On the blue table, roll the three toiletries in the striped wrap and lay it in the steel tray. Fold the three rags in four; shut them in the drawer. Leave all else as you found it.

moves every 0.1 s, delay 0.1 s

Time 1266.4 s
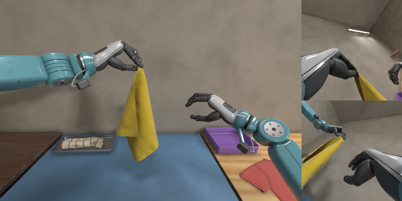C520 R538552366430542558467409527030t515524624i521570625m504569625e595591275 L491511366574549547460587473000t513461625i519451625m505450625e405511281 E500520

R508506495500502506500 L503487503496488507500
R503506496498502509500 L502489503496490505500
R501504497495503512500e498511489 L502491503497492503500
R498504496493503514500e499511488 L502494503498493502500
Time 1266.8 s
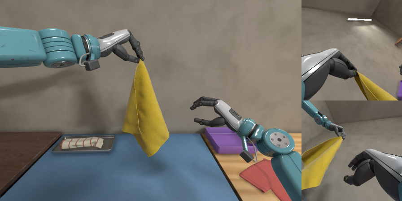C520 R541554364428535560477407527030t515524624i521570625m504569625e594597271 L492506368560558555457581460000t513461625i519451625m505450625e410501276 E500520

R497504496493503514500e499511488 L502494503498493502500
R497505496493503514500 L503494503498493502500
R497504497493504514500 L503494503498493502500
R497504496493504514500 L503495502497493502500
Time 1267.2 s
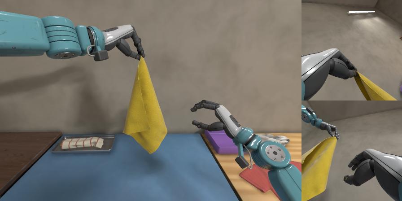C520 R540555363425526560498407538030t515524624i521570625m504569625e593601266 L493503369553562559460579454000t514461625i519451625m505450625e414497274 E500520

R497504496493504514500 L502494502497493502500
R498504496493503515500 L503494502498493502500
R496503495493503515500 L503494503498493502500
R495503495493503514500 L501493504498492501500e519489492
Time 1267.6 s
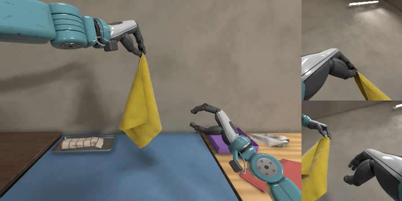C520 R539557361424516563519413546030t515524624i521570625m504569625e595603262 L494501370545565561462576447000t514461625i519451625m505450625e421491270 E500520

R497504496493503514500 L501492503498492501500e509497499
R498505497493504514500 L502495503497493502500e503502504
R497505497493504514500 L502496503497494503500e505501504
R497504497493503513500e458511491 L503495502498494502500e505500503
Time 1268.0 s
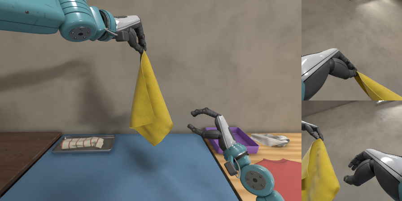C520 R538558359424506565539425553030t515524624i521570625m504569625e576614258 L494499372537568563467573440000t514461625i519451625m505450625e426489269 E500520

R498503497495502510500e472506493 L502496501499495501500
R499502499497502506500 L501498501
hold
hold
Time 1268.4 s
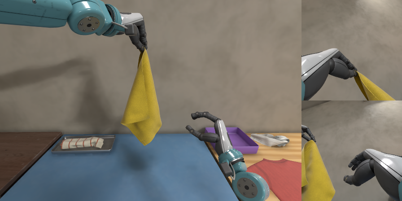C520 R537559359426500567552436557030t515524624i521570625m504569625e562618255 L495497372531570564469571437000t514461625i519451625m505450625e428489270 E500520

hold
hold
hold
hold
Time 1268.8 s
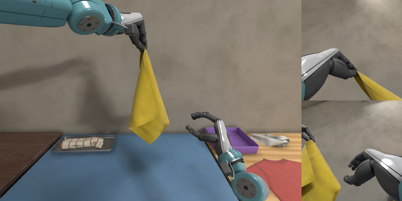C520 R537559359426500568552436557030t515524624i521570625m504569625e561618254 L495497372531570564469571437000t514461625i519451625m505450625e428489270 E500520

L500500500499500500500
hold
hold
hold
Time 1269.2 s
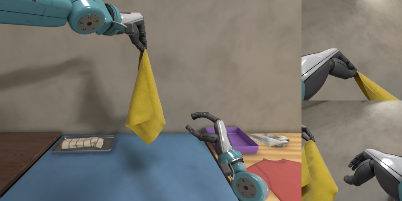C520 R537559359426500568552436557030t515524624i521570625m504569625e561618254 L495497372531571563469571436000t514461625i519451625m505450625e428489270 E500520

hold
hold
hold
hold
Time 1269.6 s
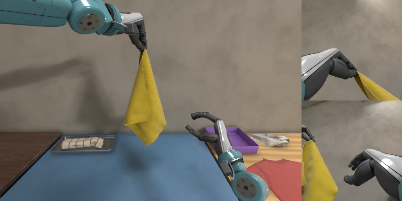C520 R537559359426500568552436557030t515524624i521570625m504569625e561618254 L495497372531571563469571436000t514461625i519451625m505450625e428489270 E500520

hold
hold
hold
hold
